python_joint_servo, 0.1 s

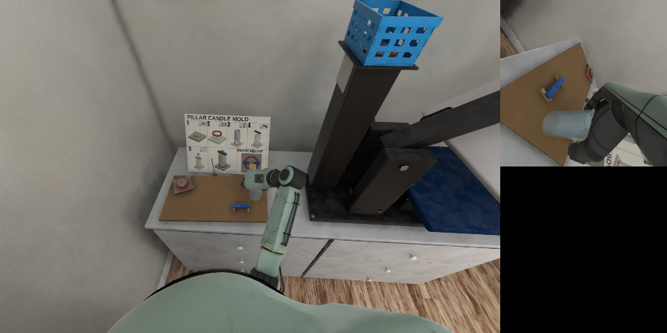R joints 47 15 105 45 -95 -103, 555 -289 106, 48 -29 -82, 52 86 0, 48, tips 20 10 148, 20 103 150, 8 53 90, -14 48 80. Torso joints 597. Base. Camera 100 -35 814, 59 -29 -75, -44 -90 0
arm.servo_j([0.818, 0.268, 1.825, 0.782, -1.663, -1.799])
arm.gripper.move(0.048)
arm.move_thumb(0.020, 0.010, 0.148)
arm.move_index(0.020, 0.103, 0.150)
arm.move_middle(0.008, 0.053, 0.090)
arm.move_ring(-0.014, 0.048, 0.080)
torso.move(0.597)
base.move(0.000, 0.000, 0.000)

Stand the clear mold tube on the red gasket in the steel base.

arm.servo_j([0.818, 0.268, 1.824, 0.782, -1.662, -1.800])
arm.gripper.move(0.034)
arm.move_thumb(0.021, 0.021, 0.132)
arm.move_index(0.020, 0.093, 0.136)
arm.move_middle(0.008, 0.052, 0.090)
